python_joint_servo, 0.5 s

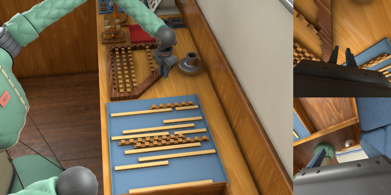R joints 7 105 7 111 109 -97 22, 568 -609 1074, 0 0 -100, 0 -100 0, 110. L joints 113 40 -114 98 106 -79 95, 815 196 912, -1 0 -100, 68 -73 0, 23. Torso joints 510. Base. Camera 706 -942 1871, 2 71 -70, 100 -2 0
right.servo_j([0.120, 1.840, 0.127, 1.939, 1.910, -1.695, 0.391])
right.gripper.move(0.110)
left.servo_j([1.964, 0.700, -1.995, 1.702, 1.849, -1.374, 1.659])
left.gripper.move(0.023)
torso.move(0.510)
base.move(0.000, 0.000, 0.000)

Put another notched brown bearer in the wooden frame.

right.servo_j([0.121, 1.840, 0.127, 1.940, 1.911, -1.695, 0.392])
left.servo_j([1.913, 0.590, -1.934, 1.626, 1.849, -1.387, 1.331])
